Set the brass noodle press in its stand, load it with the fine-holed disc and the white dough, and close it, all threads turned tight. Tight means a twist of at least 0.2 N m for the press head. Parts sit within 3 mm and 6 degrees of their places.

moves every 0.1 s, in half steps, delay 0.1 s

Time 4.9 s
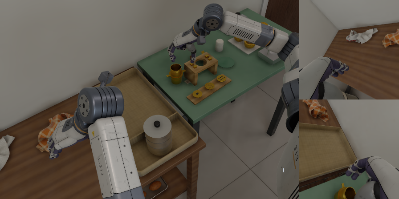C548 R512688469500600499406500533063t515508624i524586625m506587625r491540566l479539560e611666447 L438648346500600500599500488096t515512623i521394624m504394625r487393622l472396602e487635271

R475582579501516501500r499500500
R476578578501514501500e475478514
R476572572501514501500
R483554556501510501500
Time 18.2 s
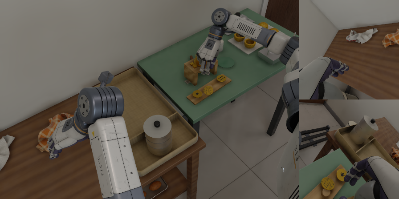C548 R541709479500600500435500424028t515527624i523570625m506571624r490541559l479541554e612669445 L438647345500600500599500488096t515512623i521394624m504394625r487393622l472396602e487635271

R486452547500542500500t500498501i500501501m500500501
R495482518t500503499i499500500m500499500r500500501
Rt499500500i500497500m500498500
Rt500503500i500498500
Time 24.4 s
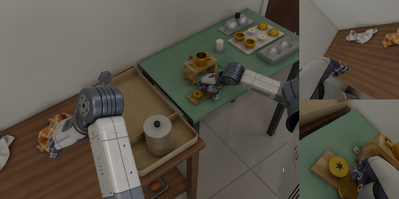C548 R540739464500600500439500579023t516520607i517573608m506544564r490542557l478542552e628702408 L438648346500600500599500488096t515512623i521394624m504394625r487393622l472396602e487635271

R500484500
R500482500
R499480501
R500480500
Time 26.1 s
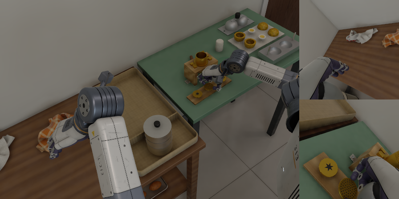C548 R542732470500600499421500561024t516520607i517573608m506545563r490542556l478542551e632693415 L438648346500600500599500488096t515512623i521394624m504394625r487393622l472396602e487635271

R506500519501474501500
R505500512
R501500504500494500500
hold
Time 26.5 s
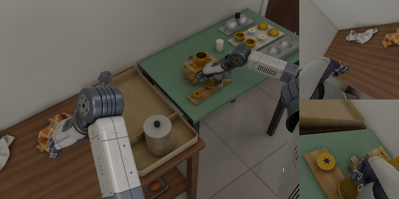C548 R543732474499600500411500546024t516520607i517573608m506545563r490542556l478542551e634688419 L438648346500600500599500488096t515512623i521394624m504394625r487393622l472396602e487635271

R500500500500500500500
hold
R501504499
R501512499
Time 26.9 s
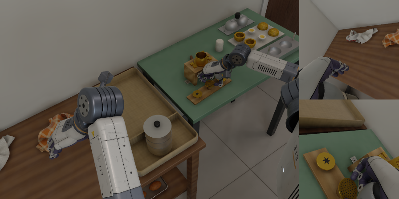C548 R543732474499600500411500546024t516520607i517573608m506545563r490542556l478542551e634688419 L438648346500600500599500488096t515512623i521394624m504394625r487393622l472396602e487635271

R501516499
R500514500
R500510500
R500508500
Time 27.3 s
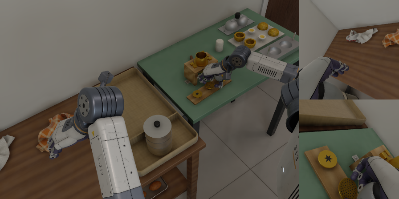C548 R543735474499600500411500546024t516520607i517573608m506545563r490542556l478542551e634689419 L438648346500600500599500488096t515512623i521394624m504394625r487393622l472396602e487635271

hold
hold
Rt500503500i501496499
Rt500499500i500499500
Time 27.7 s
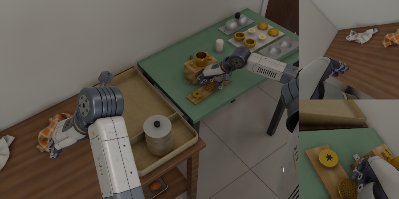C548 R543736474499600500411500546024t516520607i517573608m506545563r490542556l478542551e633689418 L438648346500600500599500488096t515512623i521394624m504394625r487393622l472396602e487635271

Rt499498500i500502500
Rt499496500i499505500
Rt499492505i498510506m500499503r500499502l500499501
Rm500500506r500499504l500500503
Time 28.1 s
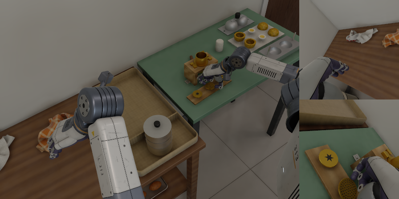C548 R543736474499600500411500546027t515518607i516575608m506545563r490542556l478542551e634689418 L438648346500600500599500488096t515512623i521394624m504394625r487393622l472396602e487635271

Rt500496503m500498507l500499503
Rt500499502m500500506r500499506l501498506
R500496500m500500505
R500486500r500499505l500500503
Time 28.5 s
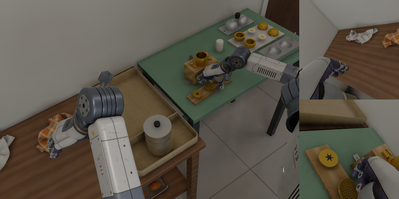C548 R543736474499600500411500546037t515511611i515583614m506543570r490541561l478540555e634689418 L438648346500600500599500488096t515512623i521394624m504394625r487393622l472396602e487635271

R500472500m500500502r500500502l500500502
R500460500m500500501r500500502
R500452500m500500501
R500450500l501500501
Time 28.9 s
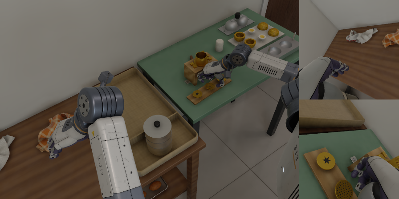C548 R543731474499600500411499546037t515512613i515583614m506543574r490540566l478539559e634688419 L438648346500600500599500488096t515512623i521394624m504394625r487393622l472396602e487635271

R500462500
R500480500
hold
hold
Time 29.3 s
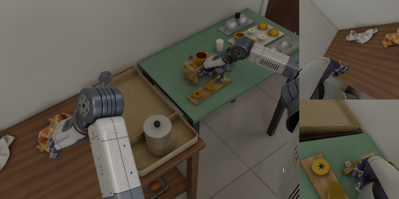C548 R543723474499600500411499546037t515512613i515583614m506543574r490540566l479539560e634686421 L438648346500600500599500488096t515512623i521394624m504394625r487393622l472396602e487635271

hold
R500500500500480500500
R501498499501458499500
R501498499501442499500
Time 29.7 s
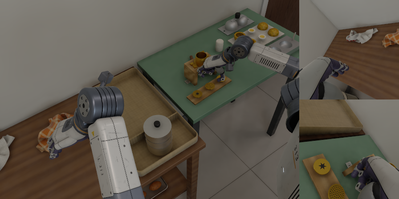C548 R543723473500600500407500538037t515512613i515583614m506543574r490540566l479539560e634685421 L438648346500600500599500488096t515512623i521394624m504394625r487393622l472396602e487635271

R501498499500436500500
R499496499500432500500
R499496499500432500500
R500496497500438500500
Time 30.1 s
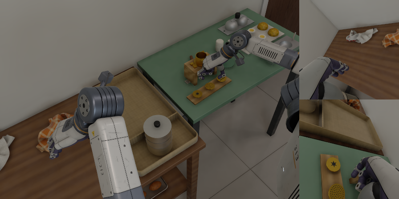C548 R543722473500600500400500494037t515512613i515583614m506543574r490540566l479539560e632680427 L438648346500600500599500488096t515512623i521394624m504394625r487393622l472396602e487635271

R501498499500448500500
R501498499500470500500
R500500500
hold
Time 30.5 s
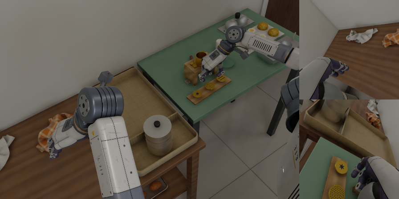C548 R543722473499600500406500465037t515512613i515583614m506543574r490540566l479539560e627678433 L438648346500600500599500488096t515512623i521394624m504394625r487393622l472396602e487635271

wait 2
Rt500499501i501500502m500500501
Rt501495506i502506507m500501512
R500500500500498500500t501487510i503515510m499514534
Rt498482509i504519508m499537546
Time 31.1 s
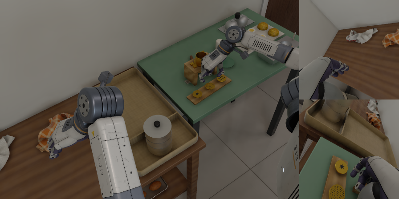C548 R543722473500600500406500465042t516508617i516587619m506543582r490540566l479539560e627678433 L438648346500600500599500488096t515512623i521394624m504394625r487393622l472396602e487635271

Rt500483504i506514503m501557536
Rt500489501i506506501m501549517
Ri504502500m501526502
Rt500498500i502501500m500510499
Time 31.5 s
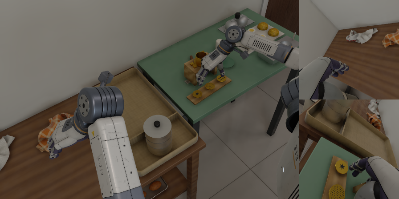C548 R543722473500600500407500464096t515489623i523605624m506601626r490540566l479539560e627678433 L438648346500600500599500488096t515512623i521394624m504394625r487393622l472396602e487635271

hold
R500500500500490500500t500511501i500485501m500488500
R500502500500472500500t500513501m500488500
R499502501500456500500t500514501i500488500m500488500
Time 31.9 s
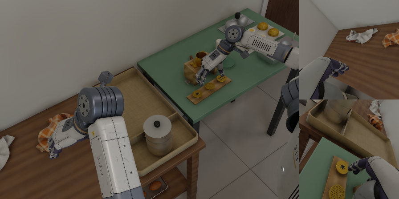C548 R543722473500600500408500460090t515492624i523596626m506598625r490540566l479539560e627678433 L438648346500600500599500488096t515512623i521394624m504394625r487393622l472396602e487635271

R499504501500444500500i500490500m500488500
R499504501500438500500i500495500m500488500
R499504501500436500500t500503498i500495500m500495500
R499502501500436500500t500505500i500501500e453460540
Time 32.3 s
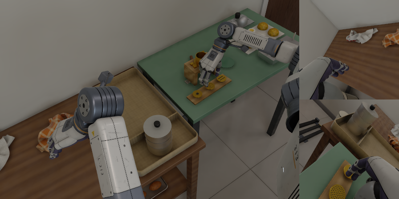C548 R543723473499600500431499428065t515504625i523585626m506583625r490540566l479539560e619674439 L438648346500600500599500488096t515512623i521394624m504394625r487393622l472396602e487635271

R499502501500436500500t500504500i500497500m500498500r500500499l500500499
R500504500499440499500t500504500l500499500
R500504500499448499500t500504500l500499500
R499502501500464500500t499500500i501500500l500500501
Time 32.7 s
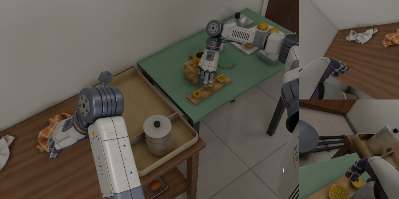C548 R543724473500600499467499406058t515509625i523582626m506582625r490540566l479539559e610667447 L438648346500600500599500488096t515512623i521394624m504394625r487393622l472396602e487635271

R499500501500482500500t500505500i500497500m500497500l500501499
Rt500502500i500499500m501500500l500501500
Rt500504500i500498500m500498500
Rt499500500i500501500m500501500r500500501
R500504500m500501500
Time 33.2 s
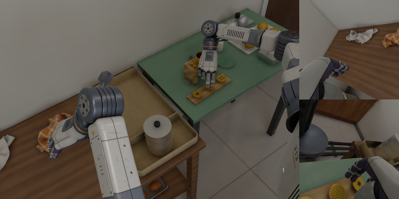C548 R543724473500600499479499402053t515513625i524581626m506580625r490540566l478539559e606664449 L438648346500600500599500488096t515512623i521394624m504394625r487393622l472396602e487635271

R501520499t500499500
R503536497
R501544499
R499542499
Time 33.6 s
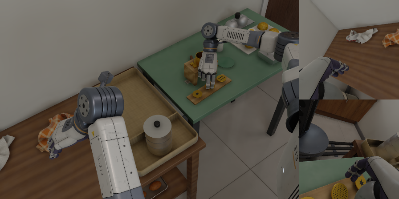C548 R543727473500600499479499402054t515513625i524581626m506581625r490540566l478539560e605665449 L438648346500600500599500488096t515512623i521394624m504394625r487393622l472396602e487635271

R500526500
R500510500
hold
hold
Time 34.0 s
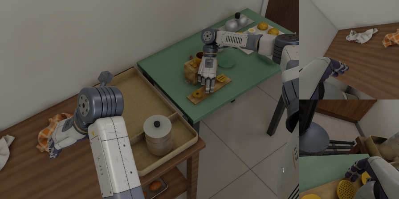C548 R543733473500600499479499402054t515512625i524581626m506581625r490540566l478539560e604667448 L438648346500600500599500488096t515512623i521394624m504394625r487393622l472396602e487635271

Rt500505500i500498500m500498500r500500499l501500499
Rt500503500i500497500m500497500l501500500
Rt500504500
Rt500500499i500499500m500499500
hold
Rt500499500
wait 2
Rt500511500i500489500m500489500
Rt500504500i500498500m500498500
Rt500503500i500496500m500497500
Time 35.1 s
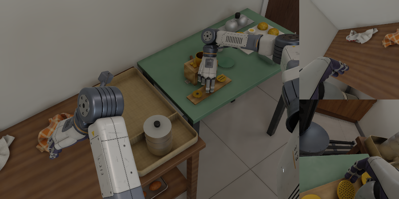C548 R543733473500600499479499402044t515517624i524576626m506576625r490540566l479539559e604667448 L438648346500600500599500488096t515512623i521394624m504394625r487393622l472396602e487635271

Rt500503499i500498499m500498499
Rt500506499i500495499m500495499r500500498l500500498
Rr500500497
Rl500500497
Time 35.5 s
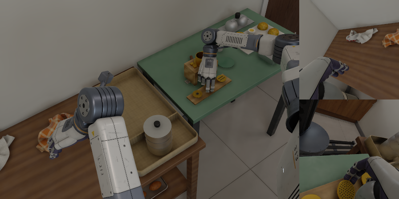C548 R543733473500600499479499402039t515519624i524573625m506574625r490540565l479539559e604667448 L438648346500600500599500488096t515512623i521394624m504394625r487393622l472396602e487635271

Rt501506499r500500497
Rr500500497l500500498
Rl500501498
hold
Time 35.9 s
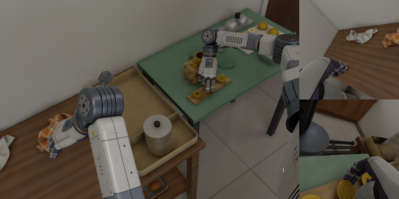C548 R543733473500600499479499402039t515519624i524573625m506573625r490540561l478540555e604667448 L438648346500600500599500488096t515512623i521394624m504394625r487393622l472396602e487635271

R500494500500502500500r500501498l500501498
R499466499500514500500
R499434499500528500500e534490493
R498406504500546500500
R496392514500562500500
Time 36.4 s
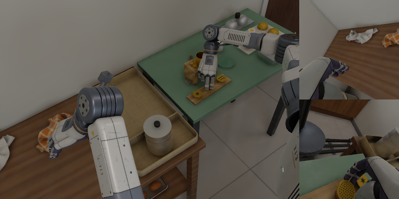C548 R543727473500600499470499405039t515519624i524573625m506573625r490541559l478541553e608666448 L438648346500600500599500488096t515512623i521394624m504394625r487393622l472396602e487635271

R490396536500572500500
R481406560501574499500
R475416577500572500500
R472426582500570500500e486472515
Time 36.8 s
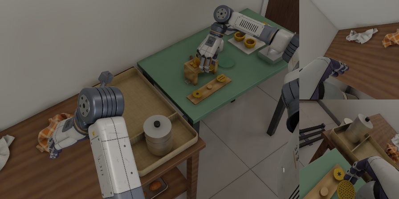C548 R541706479500600500430500429039t515519624i524573625m506573625r490541559l478541553e614667445 L438647345500600500599500488096t515512623i521394624m504394625r487393622l472396602e487635271

R475448577500572500500
R478476565501572499500
R485514543501564499500
R493542522500552500500
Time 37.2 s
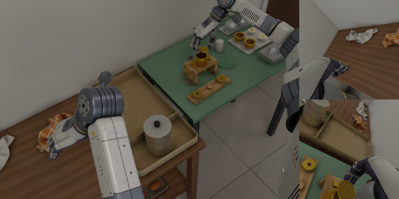C548 R536695495500600500404500471039t515519624i524573625m506573625r490541559l478541553e612663447 L438648346500600500599500488096t515512623i521394624m504394625r487393622l472396602e487635271

R498540507500532500500
hold
hold
hold
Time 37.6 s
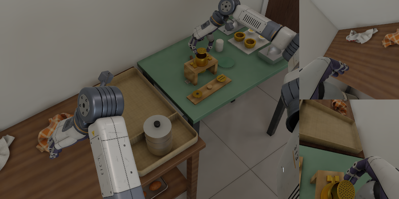C548 R535701498500600499400500496039t515519624i524573625m506573625r490541559l478541553e615666445 L438648346500600500599500488096t515512623i521394624m504394625r487393622l472396602e487635271

hold
R500510500501498501500
R500520500
R500524500e504500499
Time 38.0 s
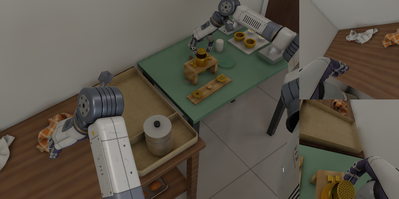C548 R535702498500600500400500495039t515519624i524573625m506573625r490541559l478541553e615667445 L438648346500600500599500488096t515512623i521394624m504394625r487393622l472396602e487635271

R500518500
R500510500
hold
hold
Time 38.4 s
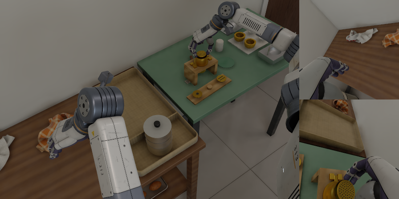C548 R535705498499600500400499495039t515519624i524573625m506573625r490541559l478541553e615667445 L438648346500600500599500488096t515512623i521394624m504394625r487393622l472396602e487635271

Rt500503500i500499500m500498500
Rt500501500i500499500m500499500
Rt500498500i500502500m500502500
Rt500497500i500504500m500504500
hold
Ri500503500m500503500r500500501l500500501
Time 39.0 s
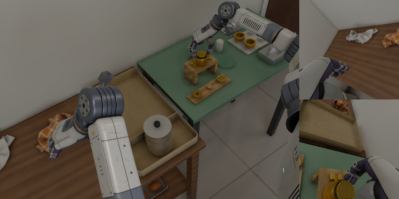C548 R535705498499600500400499495043t515517624i524575625m506575625r490541559l478541553e615667445 L438648346500600500599500488096t515512623i521394624m504394625r487393622l472396602e487635271

Rr500500503l501498503
Rr500500504l501499504
R497490503t500496500i500505500m500505500r500500504l501499504
R493474507r500500502l500499502
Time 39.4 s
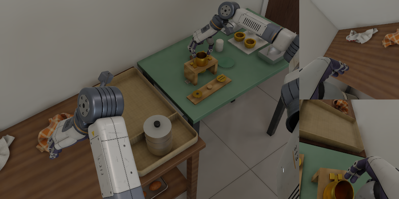C548 R535705498499600500400499495047t515516624i524577625m506578625r490541562l479539556e615667445 L438648346500600500599500488096t515512623i521394624m504394625r487393622l472396602e487635271

R481462517r500500502l500500502
R463462533t500498500r500500502
R455468540500500497500
R460476539
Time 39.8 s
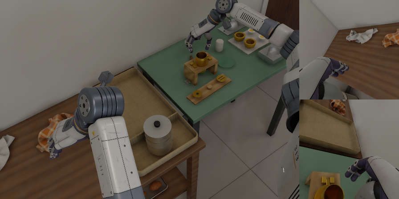C548 R531699501499600500400499495055t515512624i524582625m506582625r490541565l479539559e611663448 L438647346500600500599500488096t515512623i521394624m504394625r487393622l472396602e487635271

R473484527
hold
Rr500499501
R500500500
